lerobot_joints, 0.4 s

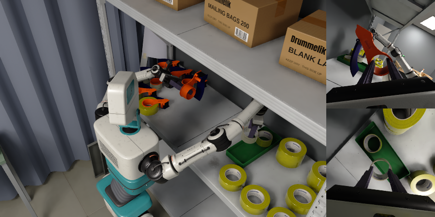R joints 123 27 -125 37 -50 99 -124, 599 -326 136, 5 13 -99, -76 -63 -12, 55. L joints 84 50 -62 102 -26 44 -19, 450 8 281, 0 -100 -1, -82 -1 58, 44. Torso joints 389. Base. Camera -441 -936 1301, 46 60 -66, 78 -63 -3
{"right_j1.pos": 122.8, "right_j2.pos": 26.6, "right_j3.pos": -125.5, "right_j4.pos": 36.8, "right_j5.pos": -50.4, "right_j6.pos": 98.9, "right_j7.pos": -124.0, "right_grip.pos": 43, "left_j1.pos": 84.3, "left_j2.pos": 50.1, "left_j3.pos": -61.9, "left_j4.pos": 102.1, "left_j5.pos": -26.1, "left_j6.pos": 44.4, "left_j7.pos": -18.8, "left_grip.pos": 34, "t1.pos": 388.6, "forward.pos": 0.0, "left.pos": 0.0, "turn_left.pos": 0.0}

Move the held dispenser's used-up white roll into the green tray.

{"right_j1.pos": 121.3, "right_j2.pos": 23.7, "right_j3.pos": -128.1, "right_j4.pos": 33.7, "right_j5.pos": -55.4, "right_j6.pos": 97.7, "right_j7.pos": -126.3, "right_grip.pos": 53, "left_j1.pos": 84.2, "left_j2.pos": 50.1, "left_j3.pos": -61.8, "left_j4.pos": 102.1, "left_j5.pos": -26.1, "left_j6.pos": 44.4, "left_j7.pos": -19.0, "left_grip.pos": 45, "t1.pos": 388.7, "forward.pos": 0.0, "left.pos": 0.0, "turn_left.pos": 0.0}
